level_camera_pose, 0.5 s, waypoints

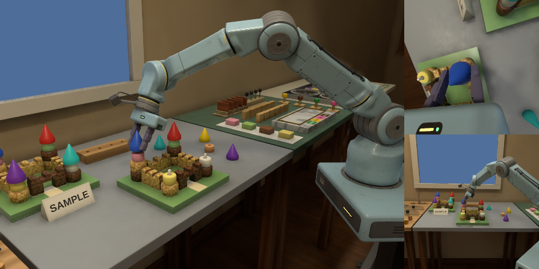R -183 315 847, -35 86 -36, -73 0 69, 41. Camera 439, 0 33 95, 100 -1 0
R454579462465586464427500569041

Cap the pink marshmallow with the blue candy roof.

R454582462465587464427499569037
